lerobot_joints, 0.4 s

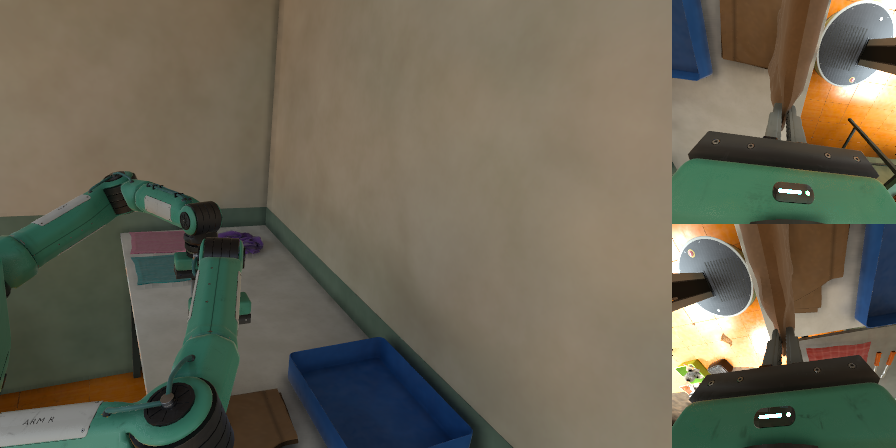R joints 107 29 -85 102 -73 99 -16, 531 -81 315, 0 0 -100, 100 1 0, 7. L joints 114 37 -95 105 112 -95 -22, 531 138 315, -1 0 -100, -100 1 1, 8. Torso joints 592. Base. Camera 352 -903 889, 42 85 -32, 91 -41 11
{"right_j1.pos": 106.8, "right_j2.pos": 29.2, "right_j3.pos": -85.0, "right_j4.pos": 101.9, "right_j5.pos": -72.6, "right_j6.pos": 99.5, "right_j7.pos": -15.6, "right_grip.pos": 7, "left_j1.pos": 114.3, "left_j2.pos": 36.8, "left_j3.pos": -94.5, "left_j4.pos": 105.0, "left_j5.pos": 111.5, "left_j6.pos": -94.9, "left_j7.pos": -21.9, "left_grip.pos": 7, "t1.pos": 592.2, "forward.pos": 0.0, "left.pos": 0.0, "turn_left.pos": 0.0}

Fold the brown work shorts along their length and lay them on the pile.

{"right_j1.pos": 106.9, "right_j2.pos": 29.2, "right_j3.pos": -85.0, "right_j4.pos": 101.9, "right_j5.pos": -72.6, "right_j6.pos": 99.5, "right_j7.pos": -15.7, "right_grip.pos": 5, "left_j1.pos": 114.3, "left_j2.pos": 36.8, "left_j3.pos": -94.5, "left_j4.pos": 105.0, "left_j5.pos": 111.5, "left_j6.pos": -94.9, "left_j7.pos": -21.9, "left_grip.pos": 6, "t1.pos": 592.2, "forward.pos": -0.1, "left.pos": 0.0, "turn_left.pos": 0.0}
